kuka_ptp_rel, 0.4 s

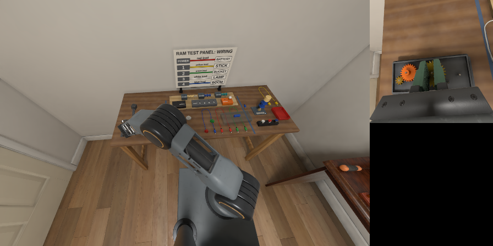R joints -59 50 87 -78 35 -65, 467 465 93, 72 11 -68, 15 -99 -1, 13. Torso joints 467. Base. Camera 12 167 724, 58 0 -82, 1 -100 0

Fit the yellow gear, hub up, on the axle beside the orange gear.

PTP_REL {A1 -0.02, A2 0.30, A3 -0.10, A4 -0.26, A5 -0.03, A6 0.33}
GRIP(0.0)
